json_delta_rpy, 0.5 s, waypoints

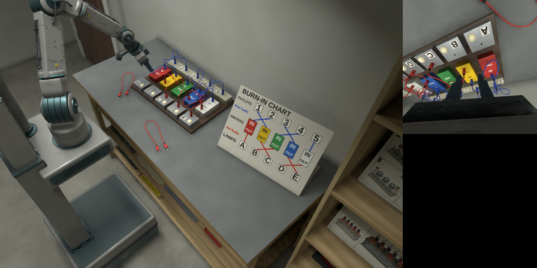R 557 121 157, 38 -12 -92, 28 96 -1, 34. Base. Camera -138 -1042 1164, 44 49 -75, 74 -67 -1

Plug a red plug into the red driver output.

{"arm": {"position": {"x": -43.8, "y": 36.0, "z": 32.3}, "rotation": {"roll": 7.3, "pitch": 21.7, "yaw": 21.9}}, "base": {"forward": -0.1, "left": 0.0, "turn_left": 0.0}}
